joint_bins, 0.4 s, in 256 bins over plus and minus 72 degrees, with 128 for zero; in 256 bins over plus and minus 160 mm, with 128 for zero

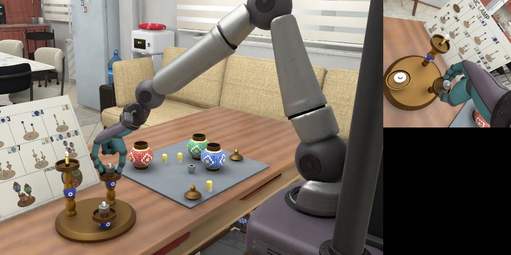R joints 5 29 26 103 -13 16 -5, 563 180 130, -1 -2 -100, 86 50 -2, 34, tips 15 22 124, 23 71 125, 6 71 125, -10 40 66, -21 39 60. Torso joints 594. Base. Camera -220 772 566, 61 -73 -31, -76 -65 2

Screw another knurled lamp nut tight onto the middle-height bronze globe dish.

153 160 168 104 125 172 55 90 128 128 128 128 128 128 128 128 128 128 128 128 128 128 128 128 128 128 128
